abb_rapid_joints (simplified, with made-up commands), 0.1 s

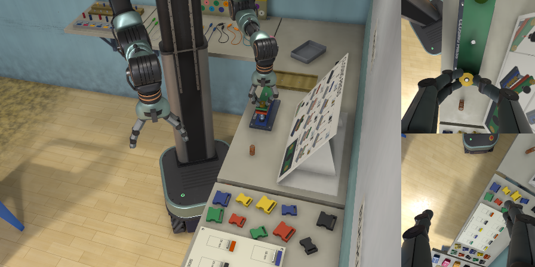R joints 45 -8 67 -6 -112 -87, 619 -170 322, 0 0 -100, 0 100 0, 126, tips 0 -75 146, 12 74 147, -12 74 147. L joints -21 1 116 1 -94 -114, 299 240 118, 0 0 -100, 41 91 0, 16, tips 0 16 145, 12 -16 146, -12 -18 146. Torso joints 901. Base. Camera 1468 -152 1102, -73 9 -68, 19 98 -8
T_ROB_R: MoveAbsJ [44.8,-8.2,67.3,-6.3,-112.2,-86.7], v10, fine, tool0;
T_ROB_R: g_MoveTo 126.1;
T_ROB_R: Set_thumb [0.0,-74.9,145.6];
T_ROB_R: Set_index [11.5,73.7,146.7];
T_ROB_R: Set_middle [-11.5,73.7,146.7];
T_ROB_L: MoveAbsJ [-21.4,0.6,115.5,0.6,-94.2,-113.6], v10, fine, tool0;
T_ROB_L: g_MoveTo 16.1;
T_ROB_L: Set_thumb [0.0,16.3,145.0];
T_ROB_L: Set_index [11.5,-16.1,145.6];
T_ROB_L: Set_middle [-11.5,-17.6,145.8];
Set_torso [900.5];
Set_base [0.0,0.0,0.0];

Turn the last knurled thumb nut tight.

T_ROB_R: MoveAbsJ [44.8,-8.1,67.3,-6.3,-112.3,-86.7], v10, fine, tool0;
T_ROB_R: Set_index [11.5,73.6,146.8];
T_ROB_R: Set_middle [-11.5,73.6,146.8];
T_ROB_L: MoveAbsJ [-21.1,0.0,115.4,0.0,-94.3,-140.8], v30, fine, tool0;
T_ROB_L: g_MoveTo 1.4;
T_ROB_L: Set_thumb [0.0,-3.8,135.9];
T_ROB_L: Set_index [11.5,-3.0,140.7];
T_ROB_L: Set_middle [-11.5,-2.6,140.2];
